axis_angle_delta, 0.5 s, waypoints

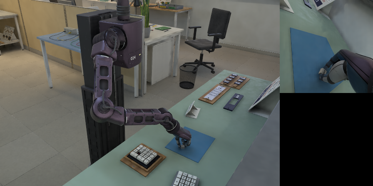R 456 -113 777, 3 1 -100, 81 59 3, 6, tips 12 27 105, 13 52 106, 5 37 62, -9 34 55, -18 33 50. Base. Camera 735 -940 1502, -47 75 -47, 85 53 1

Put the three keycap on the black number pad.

position: 0.0 0.0 0.6; rotation: -0.16 0.03 -0.99 0.5; gripper: 0.0; thumb: 0.1 0.4 -0.2; index: 0.1 -0.5 -0.2; middle: 0.0 0.0 -0.2; ring: 0.0 0.1 -0.3; little: 0.1 0.0 -0.2
base: 0.0 0.0 0.0
